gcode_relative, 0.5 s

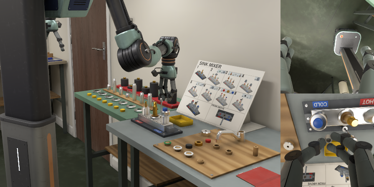R 384 -341 142, 0 0 -100, 46 89 0, 4, tips 0 -11 145, 12 14 147, -12 6 146. L 411 361 323, 0 0 -100, 0 -100 0, 126, tips 0 75 145, 12 -74 147, -12 -74 147. Base. Camera -973 -981 531, 84 48 -24, 50 -87 0

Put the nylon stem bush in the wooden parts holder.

T1 G91 G1 X-31.0 Y-100.8 Z-48.4 A0.0 B0.0 C0.0 S0.0
T1 M100 (index) 0.0 -1.2 -0.8
T2 G91 G1 X0.0 Y-0.3 Z0.1
